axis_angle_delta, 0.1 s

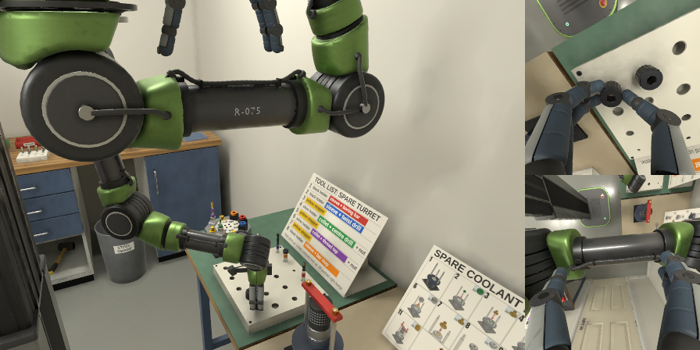R 258 -224 1615, 0 0 -100, 100 0 0, 126, tips 0 -75 146, 12 74 147, -12 74 147. L 444 71 868, 0 0 -100, 49 87 0, 24, tips 0 21 145, 12 -20 147, -12 -21 147. Base. Camera 85 -691 1639, 41 82 -39, 90 -44 0

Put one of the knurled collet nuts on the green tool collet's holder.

right position: 0.0 0.0 0.0; rotation: -0.23 -0.97 0.00 0.1
left position: 0.2 3.6 3.6; rotation: 0.01 0.01 1.00 5.9; gripper: 0.9; thumb: 0.0 -0.8 -0.3; index: 0.0 0.7 -0.2; middle: 0.0 0.8 -0.2
base: 0.0 0.0 0.0
